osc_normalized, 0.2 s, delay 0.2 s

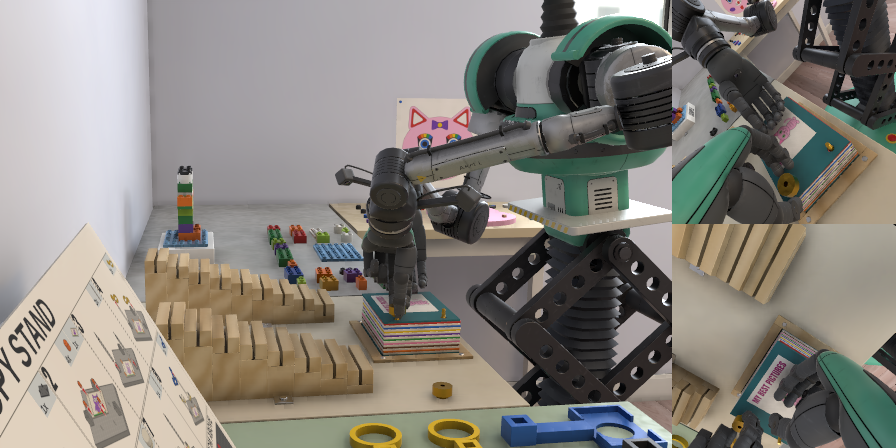R 364 156 94, 14 93 -35, 0 -35 -94, 14, tips 15 32 124, 21 61 125, 4 62 125, -13 62 121, -28 64 110. L 384 252 79, 0 0 -100, 24 97 0, 32, tips 15 -23 124, 24 -70 126, 6 -70 125, -10 -40 65, -21 -39 58. Base. Camera 664 1334 391, -17 -97 -17, -99 17 1

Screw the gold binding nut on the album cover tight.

[0.000, 0.000, 0.000, 0.000, 0.000, 0.000, 0.62, 0.000, 0.000, 0.000, 0.000, 0.000, 0.000, 0.000, 0.000, 0.000, 0.000, 0.000, 0.000, 0.000, 0.000, 0.000, -0.007, -0.003, -0.005, 0.003, 0.000, 0.530, 0.49, 0.001, -0.030, 0.000, -0.006, 0.037, 0.000, 0.000, 0.031, 0.000, 0.000, 0.000, 0.000, 0.000, 0.000, 0.000, 0.000, 0.000, 0.000]
